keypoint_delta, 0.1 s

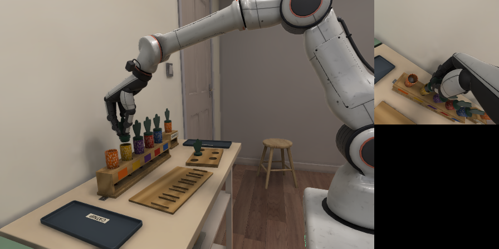R -229 151 733, 0 100 0, -93 0 37, 0, tips 21 58 176, 34 76 178, 9 76 177, -15 61 79, -31 60 73. Base. Camera 1103, -1 19 98, 100 4 0

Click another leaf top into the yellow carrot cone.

R502503501500500495492500499t503526490i497488495m499488494r500501500l501500500
